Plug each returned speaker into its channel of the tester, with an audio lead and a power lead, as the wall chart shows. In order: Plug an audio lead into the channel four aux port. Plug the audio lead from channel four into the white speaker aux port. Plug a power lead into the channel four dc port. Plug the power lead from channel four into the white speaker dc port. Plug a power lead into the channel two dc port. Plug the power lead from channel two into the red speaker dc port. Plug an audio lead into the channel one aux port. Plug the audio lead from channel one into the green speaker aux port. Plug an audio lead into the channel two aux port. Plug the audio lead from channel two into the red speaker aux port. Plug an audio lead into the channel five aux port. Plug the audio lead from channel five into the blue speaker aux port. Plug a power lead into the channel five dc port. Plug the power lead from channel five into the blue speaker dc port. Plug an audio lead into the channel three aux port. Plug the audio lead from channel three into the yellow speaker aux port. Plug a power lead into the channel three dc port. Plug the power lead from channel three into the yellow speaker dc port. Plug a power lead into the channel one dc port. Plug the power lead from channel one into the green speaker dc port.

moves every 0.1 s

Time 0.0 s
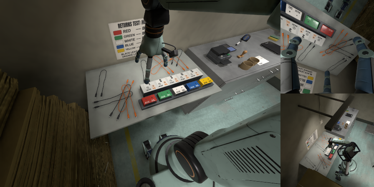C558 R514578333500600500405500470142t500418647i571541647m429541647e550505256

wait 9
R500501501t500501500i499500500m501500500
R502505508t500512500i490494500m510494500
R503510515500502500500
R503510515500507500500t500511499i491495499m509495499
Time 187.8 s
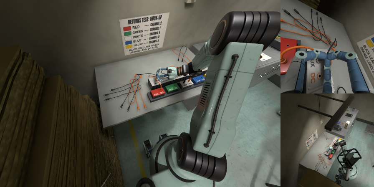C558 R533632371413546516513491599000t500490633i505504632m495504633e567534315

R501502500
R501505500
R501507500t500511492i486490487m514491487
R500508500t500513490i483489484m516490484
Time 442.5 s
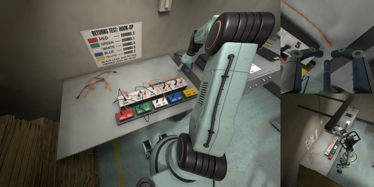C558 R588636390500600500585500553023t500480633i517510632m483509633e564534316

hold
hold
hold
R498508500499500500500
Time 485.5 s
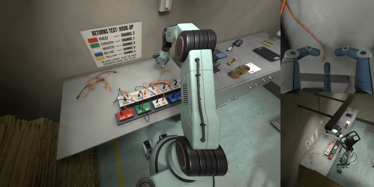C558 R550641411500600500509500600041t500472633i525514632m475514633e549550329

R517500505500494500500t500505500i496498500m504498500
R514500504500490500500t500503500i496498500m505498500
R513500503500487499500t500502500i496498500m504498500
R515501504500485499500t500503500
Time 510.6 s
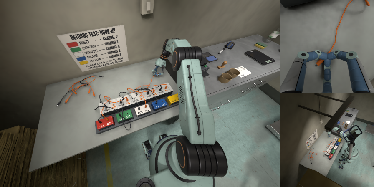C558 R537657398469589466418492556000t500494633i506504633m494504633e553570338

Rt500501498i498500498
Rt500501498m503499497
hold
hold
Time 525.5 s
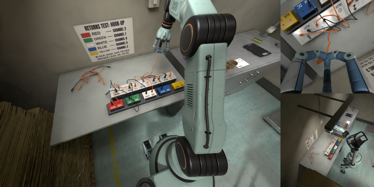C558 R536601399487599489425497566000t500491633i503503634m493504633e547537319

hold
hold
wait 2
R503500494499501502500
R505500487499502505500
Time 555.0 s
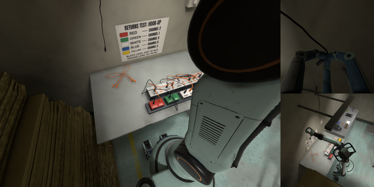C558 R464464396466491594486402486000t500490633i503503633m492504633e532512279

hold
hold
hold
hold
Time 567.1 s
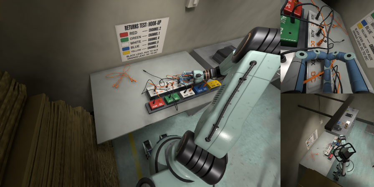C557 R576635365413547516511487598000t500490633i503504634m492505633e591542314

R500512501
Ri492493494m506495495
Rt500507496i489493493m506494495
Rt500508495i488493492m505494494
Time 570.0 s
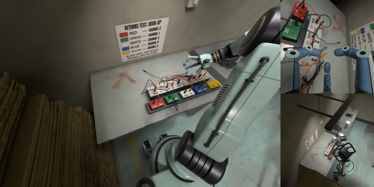C558 R577611369423563508491477597041t500472632i524514633m475515633e581530305

R477486517506487489500
R475488519506486490500
R474491519506487490500
R473492519506487490500
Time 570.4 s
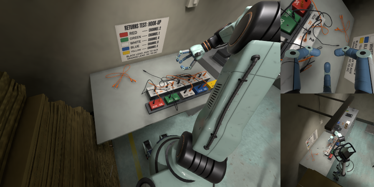C558 R566607377433574499468472591040t500472632i524514633m475514633e572528307

R472493520506487490500
R471494521506487490500
R470496522506487490500
R468497523507487490500
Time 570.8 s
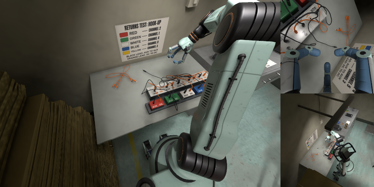C558 R554605386446584493446472580040t500472632i524514633m475514633e564529310

R467498523507487490500
R467500523508487490500
R466503524508488490500
R465506524508488490500
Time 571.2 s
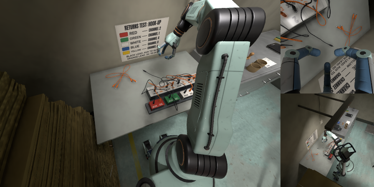C558 R540605396461592494428474564040t500472632i524514633m475514633e556532315

R463510525508488491500
R462513526508488491500
R463518526508488490500
R465524524507488490500
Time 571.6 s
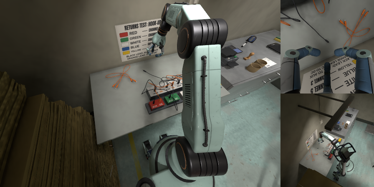C558 R525612408476597498414479547040t500472632i524514633m475514633e546540322

R469533521505489490500
R476540516504491489500
R483545511503492489500
R489543507501493490500
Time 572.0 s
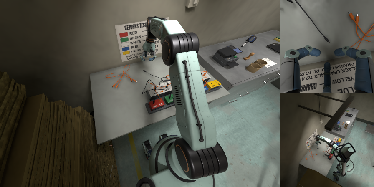C558 R517627414490599500407490535040t500472632i524514633m475514633e537552329

R492539505501494491500
R494533503501495493500
R497526501
R499519501500499499500
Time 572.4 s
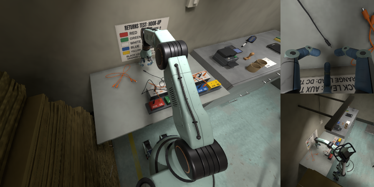C558 R514643415499600500404500528040t500472632i524514633m475514633e532561333

R500510501
R500503500
hold
hold
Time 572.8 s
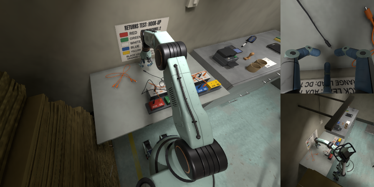C558 R514644415500600500404500528040t500472632i524514633m475514633e532562333

hold
R503507497t500502501i498498500m502498500
R506515494t500505501i495497500m505497500
R508519493
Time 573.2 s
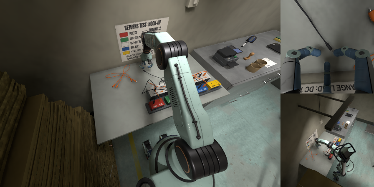C558 R516649414500600500404500528034t500475633i522512633m478513633e533561333

R509521493t500504500i495497500m505497500
R508522493t500503500m504498500
R507521493t500500499i499500499m501500499
R505518495t500504497i492496496m508496496
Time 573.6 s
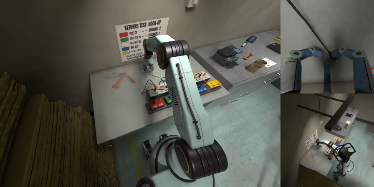C558 R519658411500600500404500528027t500478633i518511632m482511633e534561333

R503515497t500502500i499499500m501499500
R501512499t500505498i493496496m507495496
R500509500t500500502i503501502m497501502
Rt500499501
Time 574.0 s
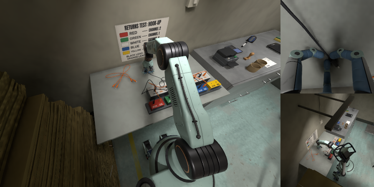C558 R520662410500600500404500528017t500482631i514508631m486508631e534563334

hold
Rt500497502i503502502m497502502
hold
Rt500503502i497499502m503499502
Rt500504501i497498501m503499501
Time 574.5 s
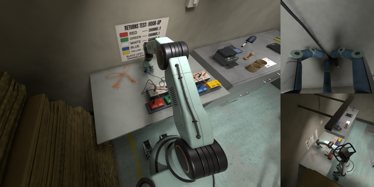C558 R519662411500600500404500528019t500482632i515509632m485509632e534562334

R501503500t500504501i496498501m504498501
Rt500504500i496498500m504498500
Rt500504500i496498500m504498500
Ri500500501m502499500
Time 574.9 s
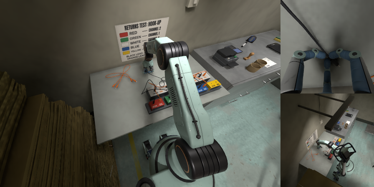C558 R520662411500600500404500528010t500488632i511507632m489506632e534562334

Rt500504500m499500500
Rt500504500
Rt500504500i501500500
Rt500504501
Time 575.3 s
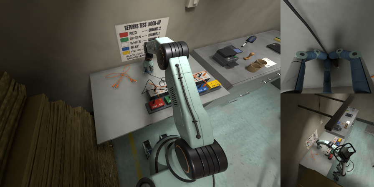C558 R520662411500600500404500528008t500492632i512507632m488506632e534562334

Rt500504501
R500500500t500504501
R499497500t500504501
R499493501t500505500
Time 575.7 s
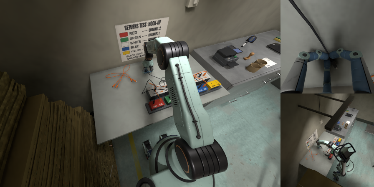C558 R520661410500600500404500528006t500496633i513508633m488507632e534562334

R500488501t500503497i496497497m504498497
R501485500t500509492i487492491m513493491
R500484500t500514487i480488483m520489484
R500484500t500515487i480488482m519489484
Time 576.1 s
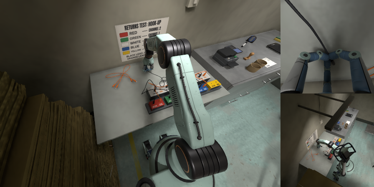C558 R520655411500600500404500528000t500498632i510507631m492505630e534559332

R500485500t500513489i483489485m516491486
R500490500t500510493i487491491m512493491
Rt500506496i491494495m507495495
Rt500507495
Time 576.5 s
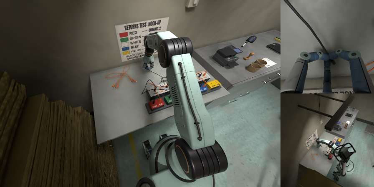C558 R520651411500600500404500528000t500498632i510507632m492505631e535557332

Rm508495494
hold
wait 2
R500501499
hold
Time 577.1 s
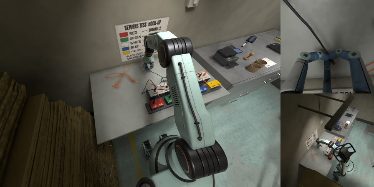C558 R520652410500600500404500528000t500498633i510507632m492505631e535557332

hold
hold
R509495502t500509493i488492491m511494492
R519491503500501500500t500510492i487492490m511494491
R523489504500506502500
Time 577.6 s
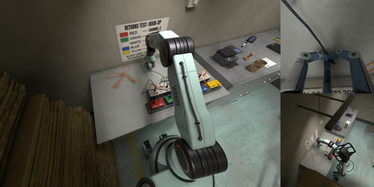C558 R522650411500600500404500528000t500498633i510507632m492505631e537556331

R522490504500511503500
R524489504500514504500m511493491
R528488504500516505500m512493491
R529487505500517505500m512493490
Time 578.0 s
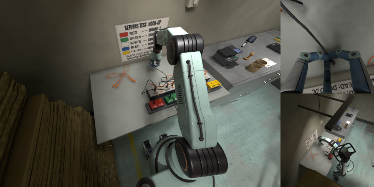C558 R534645413494600501412494546000t500498632i510507632m492505631e543554331

R530487505500518506500t500511491i486491489m513493490
R530486505501517506500m513492489
R530486505501517506500i485491488m514492489
R530487504500517506500t500512490i484490487m514492488
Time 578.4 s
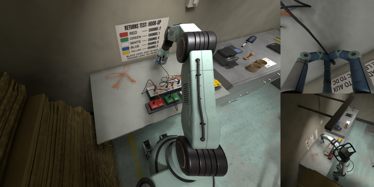C558 R545640414487599504425487565000t500498632i510506632m492505631e552551330

R530487505500517506500m515491488
R530486505500517506500t500513489i484490486m515491487
R530486504501517506500i483489486m516491486
R530486504501517506500m516490486
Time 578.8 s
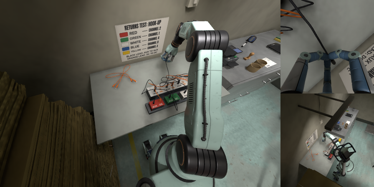C558 R559633417478597509449480584000t500498632i510506632m492505631e560550328

R531486504501517507500t500513489
R531486504501517507500i482489485
R532485504501517507500t500514488i482489484m517490485
R532485504501516507500m517490484
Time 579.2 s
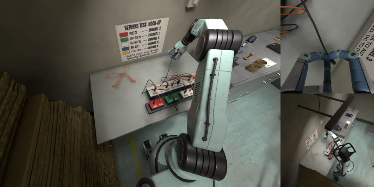C558 R571627418473595516471476592000t500498632i509506632m492505631e567548327

R532485504502516507500t500515487i481489483m518489483
R532485504502517508500
R532484503502517508500
R533483502502516508500
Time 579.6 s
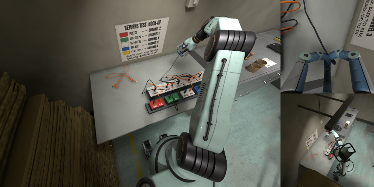C558 R586620420467590527501471596000t500499632i509506632m492505631e575548324

R533482502502516508500
R532482501502516509500
R531481499502515509500
R529479495502515509500
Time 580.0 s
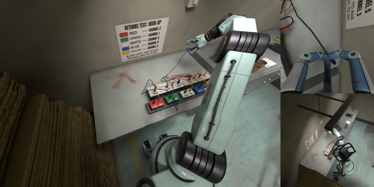C558 R600611421463585538527471592000t500499632i509506632m492505631e583548321

R525478489501515510500
R521482482499515510500
R519488477497514511500i480488482
R517492475496513512500t500515487
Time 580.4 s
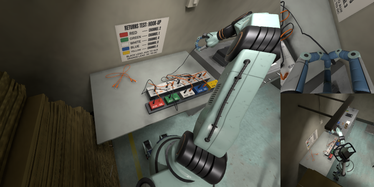C558 R610604414460579546551478583000t500499632i510506632m492505631e587541315

R516494475495513512500i479488481m518488482
R516496475495514511500
R517497475496514511500
R517498475496513511500
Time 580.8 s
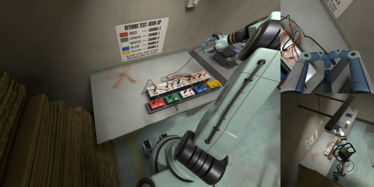C558 R615602404457576549568491573000t500499632i510506632m492505631e589536308

R516498475496513511500
R516499476496513512500
R516500476497514512500
R516501476497514512500
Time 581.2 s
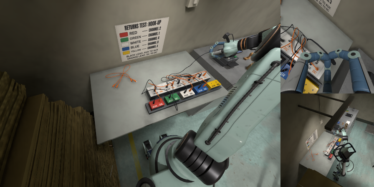C558 R623601394454570555581508558000t500499632i510506632m492506631e592532302

R515501475497513512500
R515502476496513511500
R515503477496513511500
R515504477497513512500
